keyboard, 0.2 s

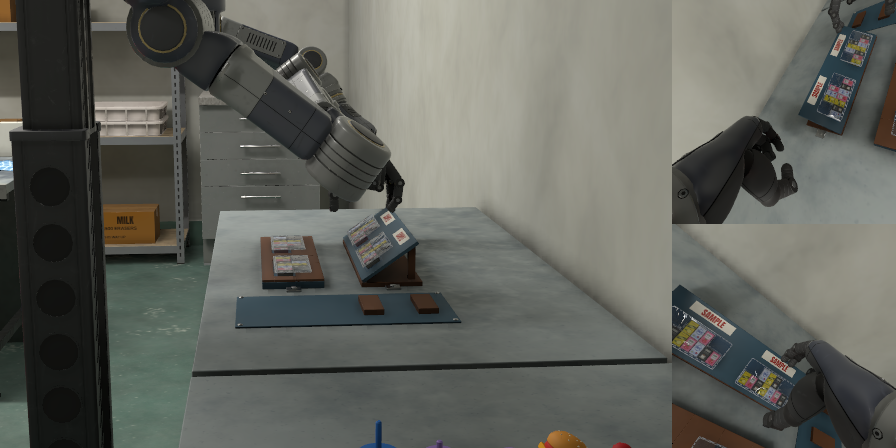R 45 285 1642, 0 100 0, 100 0 8, 80, tips 15 -1 125, 24 94 125, 6 94 126, -10 40 66, -22 39 59. L 34 279 1991, 0 100 0, -85 0 52, 10, tips 18 -29 107, 17 -65 108, 7 -43 74, -10 -40 66, -22 -39 59. Base. Camera 407, 0 19 98, 100 0 0

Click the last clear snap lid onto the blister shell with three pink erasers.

R> d30 r6 s35
